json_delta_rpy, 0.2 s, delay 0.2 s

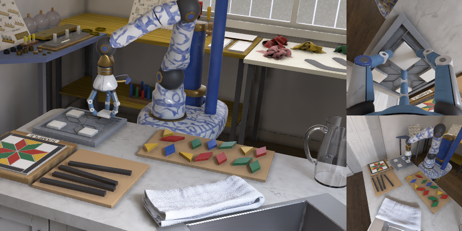R 303 -171 65, 0 1 -100, 97 24 1, 59, tips 0 -37 147, 33 19 147, -33 18 147. Base. Camera 1986 664 789, -88 -29 -36, -34 94 7

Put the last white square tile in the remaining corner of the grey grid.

{"arm": {"grip": 0.31}}
